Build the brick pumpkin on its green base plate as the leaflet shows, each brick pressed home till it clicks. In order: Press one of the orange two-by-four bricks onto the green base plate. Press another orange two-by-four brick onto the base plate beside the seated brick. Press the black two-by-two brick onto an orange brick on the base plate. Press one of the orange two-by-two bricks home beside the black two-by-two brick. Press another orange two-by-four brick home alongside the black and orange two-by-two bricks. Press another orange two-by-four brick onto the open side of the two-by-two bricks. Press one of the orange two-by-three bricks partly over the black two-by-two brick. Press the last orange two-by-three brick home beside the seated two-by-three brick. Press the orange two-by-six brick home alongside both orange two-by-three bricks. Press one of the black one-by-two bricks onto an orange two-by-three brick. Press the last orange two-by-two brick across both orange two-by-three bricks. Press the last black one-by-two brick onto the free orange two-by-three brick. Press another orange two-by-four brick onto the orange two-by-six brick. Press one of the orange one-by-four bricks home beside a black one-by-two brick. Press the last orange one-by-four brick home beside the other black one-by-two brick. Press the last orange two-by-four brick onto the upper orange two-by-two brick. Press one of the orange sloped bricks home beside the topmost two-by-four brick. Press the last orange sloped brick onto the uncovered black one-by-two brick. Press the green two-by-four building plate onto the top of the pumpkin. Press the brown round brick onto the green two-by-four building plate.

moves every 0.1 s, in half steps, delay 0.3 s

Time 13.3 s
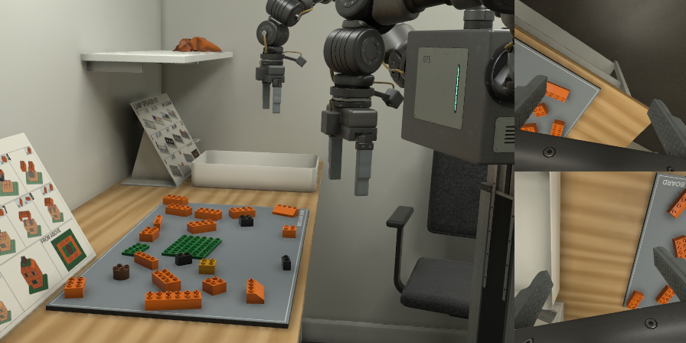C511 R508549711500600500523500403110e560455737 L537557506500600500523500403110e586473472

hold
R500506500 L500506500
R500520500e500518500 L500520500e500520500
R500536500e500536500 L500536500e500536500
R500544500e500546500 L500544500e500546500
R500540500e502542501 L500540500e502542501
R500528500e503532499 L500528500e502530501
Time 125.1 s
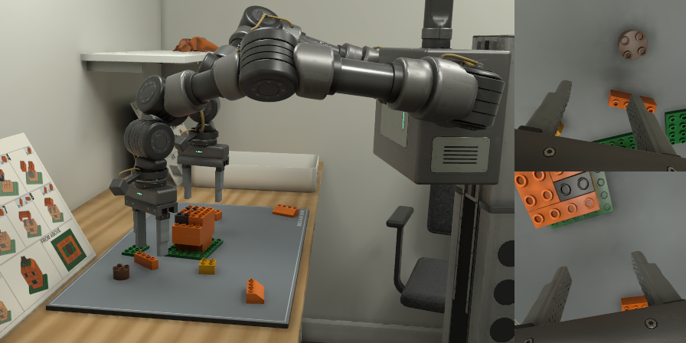C511 R468592614500600500405500530067e497493662 L448601547500600500430500571061e503510527

R502530594500508500500e501528587 L497502507
R501522573
R501516549502504501500
R500508524
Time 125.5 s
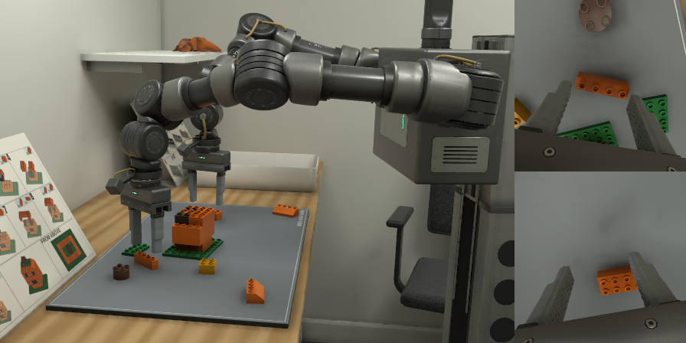C511 R468600639500600500407500537062e496499686 L444603558500600500430500571061e501514540

hold
hold
hold
hold
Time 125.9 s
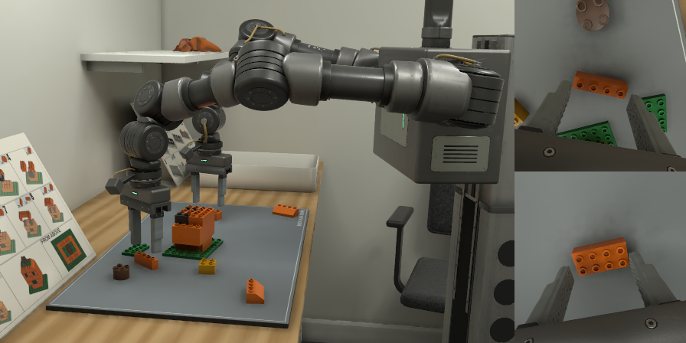C511 R468603648500600500408500539062e497500692 L444603558500600500430500571061e501514540

L501512503
L501526503
L499528502500502500500
L498518499500502500460
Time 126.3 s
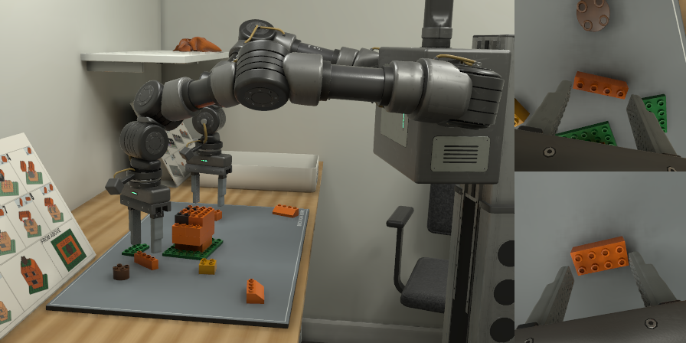C511 R468603648500600500408500539062e497500692 L444603558500600500430500571061e501514540

L500508500500500500460
L502502501500500500460
L502502501500500500490
L501502498500500500490
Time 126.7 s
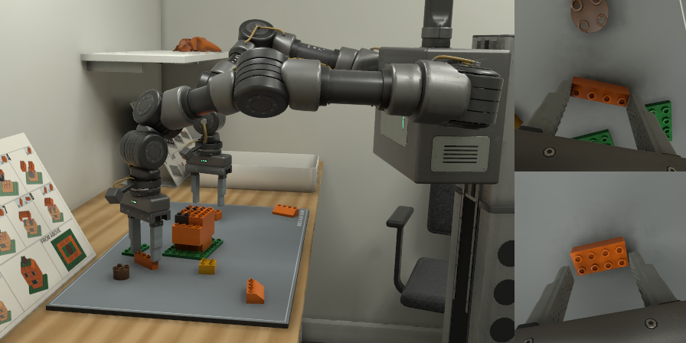C511 R468603648500600500408500539062e497500692 L444608558500600500430500572056e501518541

L501494498500500500490
L502482501500498500500
L509456509500492500500
L518434517500486500500
L526420521500482500500
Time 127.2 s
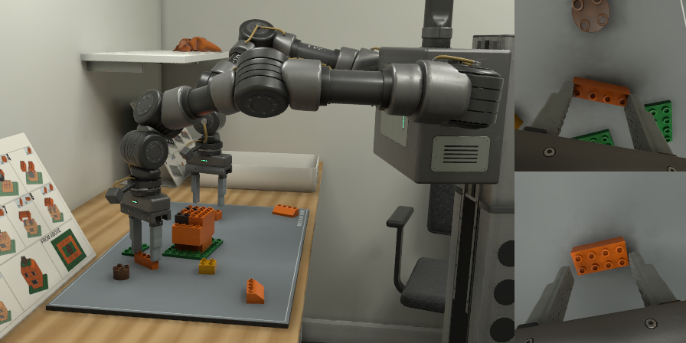C511 R468603648500600500408500539062e497500692 L444607558500600500430500572056e501518541

L530418525500478500500
L538424533500470500500
L546438544501462498500e512448488
L556466550501454498500e511458492
